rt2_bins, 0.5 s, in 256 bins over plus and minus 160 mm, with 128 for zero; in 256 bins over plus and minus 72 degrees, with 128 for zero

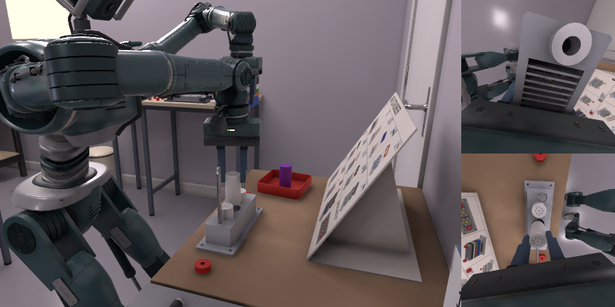R 427 -135 124, 0 3 -100, -99 -12 0, 31. L 383 200 232, -1 0 -100, 99 -15 -1, 56. Base. Camera 573 -824 393, -20 93 -30, 98 21 -1

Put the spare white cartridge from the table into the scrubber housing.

0 127 127 107 128 128 128 196 128 128 128 128 128 128 157 128 128 128
